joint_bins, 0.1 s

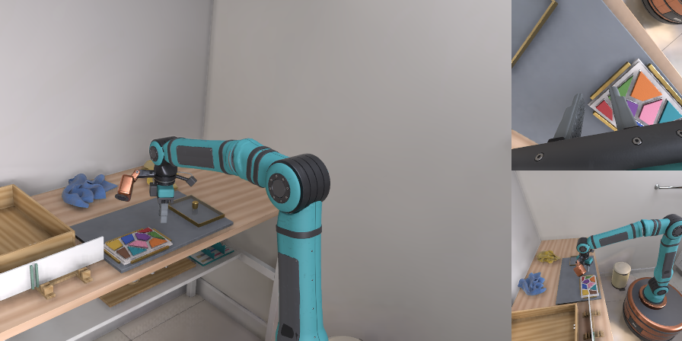R joints -10 7 101 0 72 -64, 704 120 76, 0 0 -100, -96 28 0, 35. Base. Camera -672 705 916, 76 -51 -40, -51 -85 11

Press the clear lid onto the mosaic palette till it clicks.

134 131 123 127 129 107 80 128 128 128
